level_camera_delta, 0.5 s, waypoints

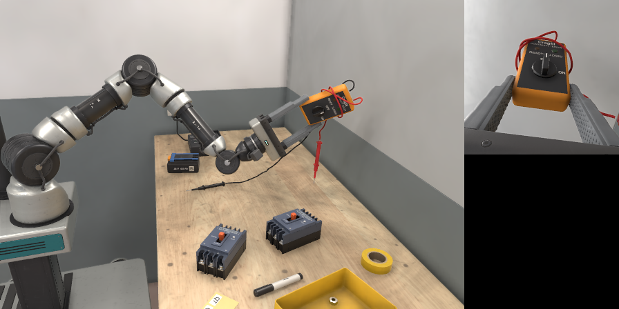R 222 305 1008, 85 -51 15, 50 86 8, 76. Camera 617, 0 40 92, 100 0 0

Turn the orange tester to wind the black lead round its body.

R500498500501500498490
